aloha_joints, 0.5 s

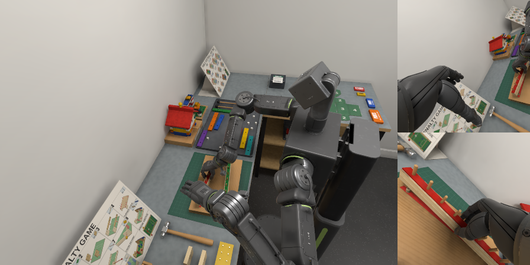R joints 87 6 -115 102 41 -69 103, 459 86 852, 0 1 -100, 98 20 0, 16, tips 15 27 105, 18 57 106, 3 56 107, -8 34 56, -18 32 50. L joints 128 116 -84 127 110 -75 -6, 331 402 1181, 32 -13 -94, -86 37 -34, 81, tips 13 10 103, 18 -89 104, 3 -90 105, -11 -90 102, -24 -88 86. Torso joints 719. Base. Camera 90 776 1845, 38 -65 -66, -89 -45 -7
[2.243, 2.027, -1.467, 2.221, 1.913, -1.317, -0.103, 1.00, 0.013, 0.010, 0.103, 0.018, -0.089, 0.104, 0.003, -0.090, 0.105, -0.011, -0.090, 0.102, -0.024, -0.088, 0.086, 1.515, 0.103, -2.000, 1.779, 0.719, -1.208, 1.792, 0.20, 0.015, 0.027, 0.105, 0.018, 0.057, 0.106, 0.003, 0.056, 0.107, -0.008, 0.034, 0.056, -0.018, 0.032, 0.050, 0.719, 0.000, 0.000, 0.000]

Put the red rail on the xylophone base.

[2.242, 2.028, -1.468, 2.222, 1.913, -1.316, -0.104, 1.00, 0.013, 0.010, 0.103, 0.018, -0.089, 0.104, 0.003, -0.090, 0.105, -0.011, -0.090, 0.102, -0.024, -0.088, 0.086, 1.525, 0.099, -2.028, 1.782, 0.701, -1.191, 1.786, 0.02, 0.015, 0.047, 0.098, 0.017, 0.048, 0.104, 0.003, 0.047, 0.104, -0.009, 0.034, 0.056, -0.018, 0.033, 0.050, 0.720, 0.000, 0.000, 0.000]
